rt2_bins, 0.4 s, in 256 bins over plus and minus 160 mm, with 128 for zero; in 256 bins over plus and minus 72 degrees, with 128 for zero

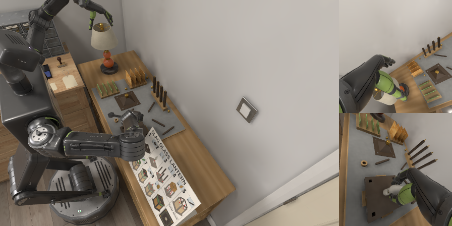R 429 -77 106, -1 -3 -100, 64 77 -3, 25, tips 15 26 124, 24 64 126, 6 67 125, -9 41 57, -21 41 52. L 447 356 498, 0 0 -100, -100 0 0, 96, tips 15 12 123, 21 -106 124, 4 -106 125, -13 -107 122, -28 -104 102. Base. Camera 192 -756 1130, 36 51 -78, 86 -50 8

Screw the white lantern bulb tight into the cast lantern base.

0 128 127 128 128 125 46 228 128 129 127 128 127 127 128 126 127 127 129 127 128 129 127 128 128 128 128 128 128 0 128 128 128 128 128 128 128 128 128 128 128 128 128 128 128 128 128 128
